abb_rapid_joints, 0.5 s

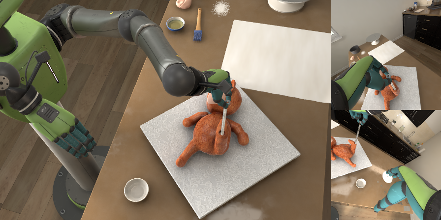R joints 137 43 -93 111 100 -88 64, 444 -128 422, 0 0 -100, 100 8 0, 96, tips 15 -12 123, 21 106 124, 4 106 125, -13 107 122, -28 104 102. L joints 111 6 -89 40 57 -114 121, 714 184 379, 35 4 -94, 9 -100 -1, 2, tips 17 -35 124, 16 -58 126, 7 -45 63, -10 -43 56, -22 -42 51. Camera 916 -314 1183, -35 41 -84, 83 55 -8
T_ROB_R: MoveAbsJ [137.4,43.2,-93.1,111.2,99.7,-88.4,64.2], vmax, fine, tool0;
T_ROB_R: g_MoveTo 96.0;
T_ROB_R: Set_thumb [14.9,-12.0,123.1];
T_ROB_R: Set_index [21.1,105.6,124.2];
T_ROB_R: Set_middle [3.9,106.3,125.3];
T_ROB_R: Set_ring [-12.5,106.7,121.6];
T_ROB_R: Set_little [-28.1,104.4,102.2];
T_ROB_L: MoveAbsJ [110.8,5.5,-89.1,39.6,56.6,-114.1,121.3], vmax, fine, tool0;
T_ROB_L: g_MoveTo 1.9;
T_ROB_L: Set_thumb [17.2,-34.7,124.3];
T_ROB_L: Set_index [15.7,-58.2,125.8];
T_ROB_L: Set_middle [6.8,-45.1,62.8];
T_ROB_L: Set_ring [-10.0,-43.2,55.9];
T_ROB_L: Set_little [-21.9,-42.1,50.6];

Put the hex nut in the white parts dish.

T_ROB_L: MoveAbsJ [116.2,11.8,-91.8,54.7,63.6,-114.7,119.1], vmax, fine, tool0;
T_ROB_L: g_MoveTo 0.0;
T_ROB_L: Set_thumb [17.2,-51.7,118.3];
T_ROB_L: Set_index [19.0,-40.8,119.3];
T_ROB_L: Set_middle [6.8,-45.2,62.8];
T_ROB_L: Set_ring [-10.2,-42.8,55.4];
T_ROB_L: Set_little [-21.4,-41.7,50.9];
